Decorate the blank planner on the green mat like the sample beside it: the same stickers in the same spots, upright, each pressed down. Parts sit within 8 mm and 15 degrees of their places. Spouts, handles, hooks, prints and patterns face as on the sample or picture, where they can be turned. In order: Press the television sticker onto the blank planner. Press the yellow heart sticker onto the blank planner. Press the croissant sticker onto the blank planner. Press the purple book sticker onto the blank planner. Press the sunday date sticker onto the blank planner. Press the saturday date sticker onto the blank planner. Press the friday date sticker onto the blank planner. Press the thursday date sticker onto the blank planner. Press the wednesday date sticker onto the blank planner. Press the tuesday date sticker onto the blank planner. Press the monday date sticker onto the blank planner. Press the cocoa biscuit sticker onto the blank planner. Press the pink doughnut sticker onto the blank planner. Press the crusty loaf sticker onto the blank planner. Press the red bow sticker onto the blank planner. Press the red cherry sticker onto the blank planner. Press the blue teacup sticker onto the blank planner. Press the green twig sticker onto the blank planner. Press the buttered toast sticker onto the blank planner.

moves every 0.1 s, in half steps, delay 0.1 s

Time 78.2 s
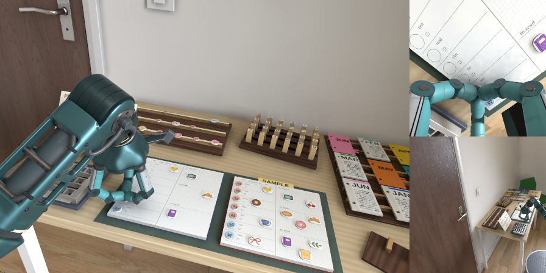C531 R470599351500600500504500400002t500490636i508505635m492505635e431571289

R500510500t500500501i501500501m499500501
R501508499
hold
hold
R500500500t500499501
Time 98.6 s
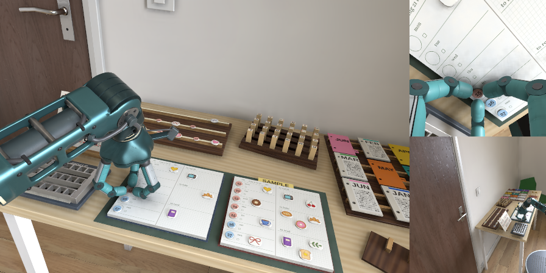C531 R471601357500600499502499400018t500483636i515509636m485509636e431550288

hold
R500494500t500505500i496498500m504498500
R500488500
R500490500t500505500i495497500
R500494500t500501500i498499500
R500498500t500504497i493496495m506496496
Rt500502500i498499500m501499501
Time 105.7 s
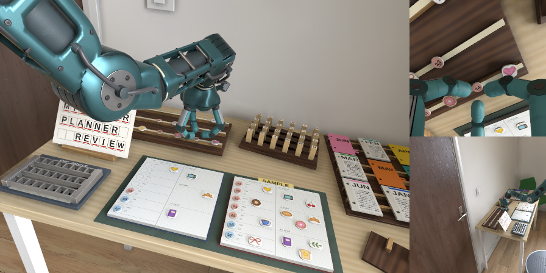C531 R503596406498600500529501404021t500481637i516509637m484509637e469534337

R500512500501500501500
R500504500
hold
hold
Rt500504500i498499501m503499500
Rt500506500i496498501m504497500
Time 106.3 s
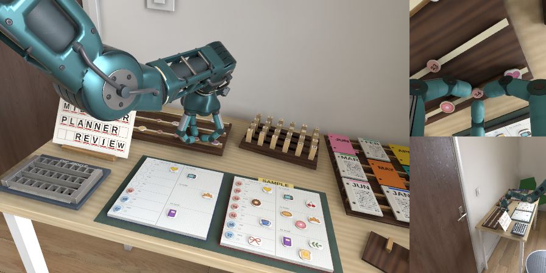C531 R503597407498600501529502404019t500482637i516509636m484509637e469534337

hold
Rt500504500i496498500m504497500
Rt500501499i499499499m502499499
Rt500503497i496498497m505497496
Rt500503497i495497497
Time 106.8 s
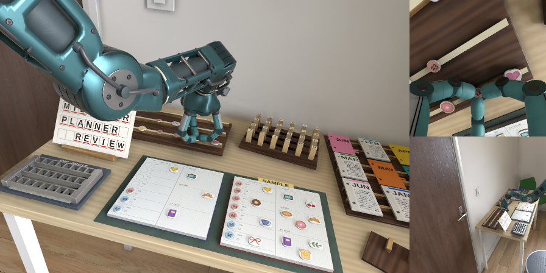C531 R503597407498600501529502404010t500487636i512507636m488507637e469534337

Rt500504498m506497496
Ri494497497
hold
Rt500504497
hold
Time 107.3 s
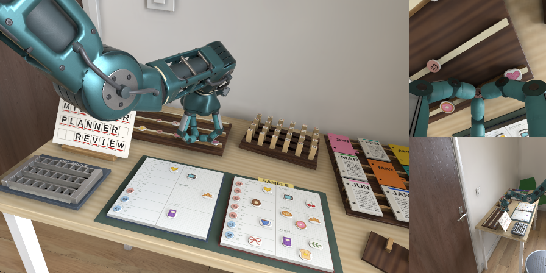C531 R503597406498600501530502404010t500487636i512507636m488507636e469534337

R499494499499500499500
R497486497499502496500
R489476486499504496500
R477472469499506499500
R463476449500508500500
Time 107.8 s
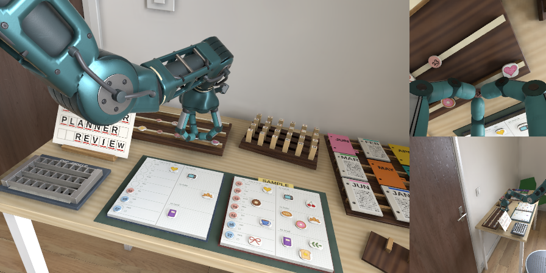C531 R501593404500600500527500404010t500487636i512507636m488507636e465538333

R454484435500510500500
R450492428500512500500
R449500427500512500500
R447510425499512501500
R447516425499512501500
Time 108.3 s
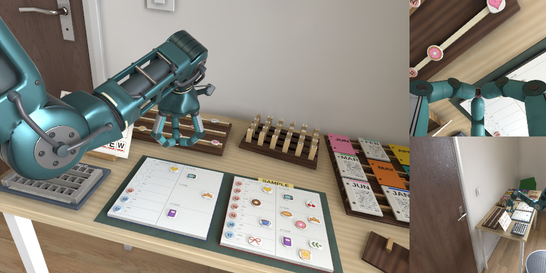C531 R488591386500600501517501402010t500487636i512507636m488507636e451548314

R449516427499512499500
R450516428499512499500i494496496
R456514437499512501500
R463512446499510501500
R474508463
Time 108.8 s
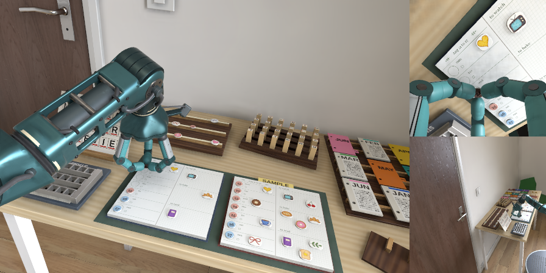C531 R475595367500600500506500400010t500487636i512507636m488507636e437551295

R486504480500502500500
R494502492500502500500
hold
hold
hold
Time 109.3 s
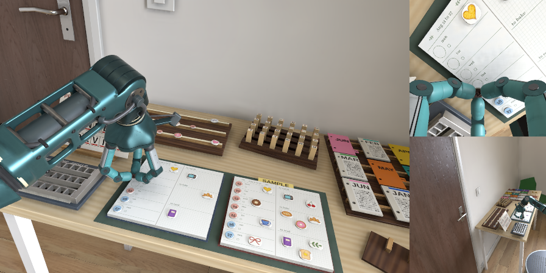C531 R472596363500600500504500400010t500487636i512507636m488507636e435550292

R501512501
R501522501
R501522501
R500516500
R500510500
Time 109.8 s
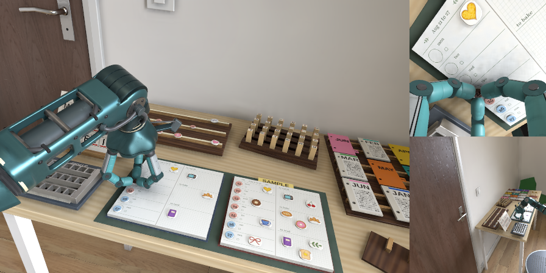C531 R472600363500600500504500400010t500487636i512507636m488507636e435550292

Rt500503498i495497496m505498497
Rt500501500i498499499m502499499
Rt500499500i501500500m499500500
Rt500498500i501501500m499501500
Rt500497500i502501500m498501500
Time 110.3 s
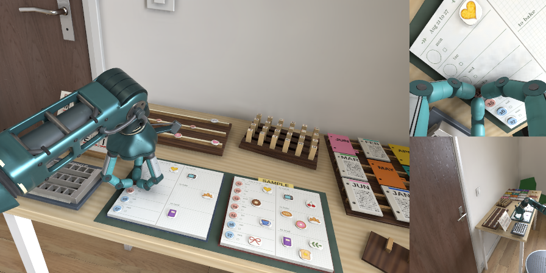C531 R472601363500600500504500400011t500486636i512507636m488507636e435550292

Rm498501500
Rm498501500
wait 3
R500494500t500505500i496498500m504498500
R500488500
R500490500t500505500i496498500m504498500
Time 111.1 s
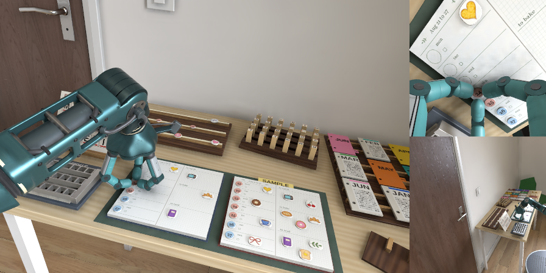C531 R472600363500600500504500400011t500487636i512507637m487507636e435550292

Rt500502499i497498498m503498498
R500502500t500507495i490494493m509495493
R500506500t500501499i498499499m502499499
R500510500t500503498i495497497m505497497
R500510500t500498502i502501502m500500502
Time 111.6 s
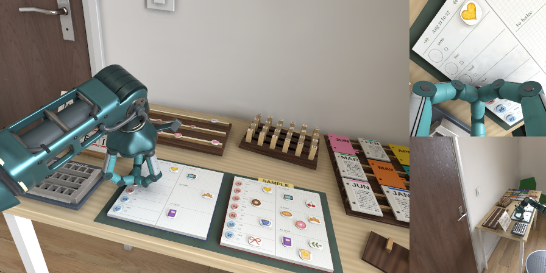C531 R472600363500600500504500400001t500492635i507504635m492505635e435550292

hold
hold
Rm499500501
Rm499501501
Rt500498502i501501502m499501502
R500500500
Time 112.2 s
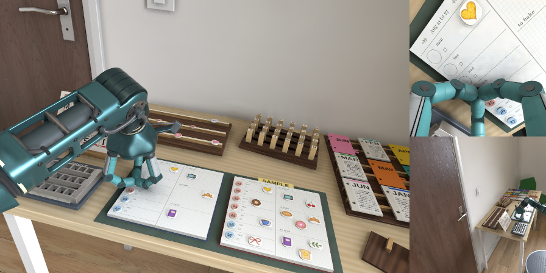C531 R472600363500600500504500400002t500491636i508505636m492505636e435550292

R500496500
R500490500
R501484501t500497500i502501500m497501500
R509476517500498500500t500492499i507504499m493504499
R517472537500496500500
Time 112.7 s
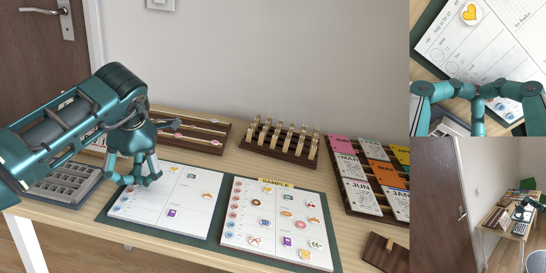C531 R473596365500600500505500400013t500484637i513507637m487507637e436551294

R526476559499492501500
R534478576500490500500
R539480583500490500500
R539484583500490500500
R539490586500490500500
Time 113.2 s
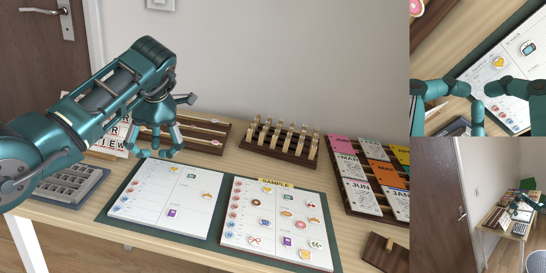C531 R482591384500600499513499401020t500481636i516509636m484509636e449548313

R539496586500490500500
R539498586503488500500
R539498586503488500500
R540500585501490499500
R537502582501490499500
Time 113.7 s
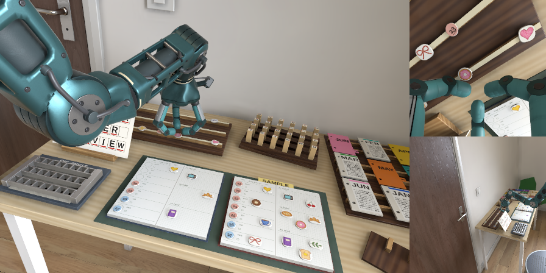C531 R493591408500600499523499403020t500481636i516509636m484509636e462538335

R533506572501492501500
R527510561501492501500
R519508541
R510504524501498499500
R504502510
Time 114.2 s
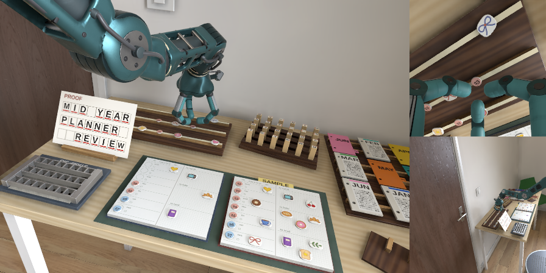C531 R500592422500600500529500404020t500481636i516509636m484509636e471524350

hold
hold
R499518499500500503500
R500532497501500504500
R501526499
